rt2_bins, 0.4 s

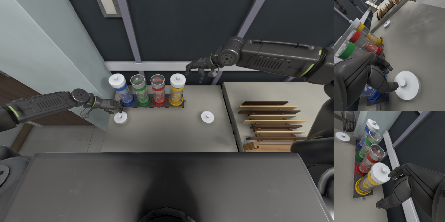R 517 -134 229, 2 -1 -100, 65 76 1, 67, tips 13 0 105, 17 80 106, 3 79 106, -11 78 103, -24 78 91. L 410 304 49, 0 -1 -100, -25 97 -1, 31, tips 13 -18 104, 18 -61 105, 3 -62 105, -10 -63 102, -23 -64 92. Base. Head 0 63. Camera 116 1 648, 45 0 -89, 0 -100 0

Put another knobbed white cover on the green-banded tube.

0 106 77 107 131 129 132 18 128 128 128 128 128 128 128 128 128 128 128 128 128 129 127 127 128 117 128 127 126 148 128 128 128 128 128 128 128 127 128 128 128 128 128 128 128 128 128 128 128 128
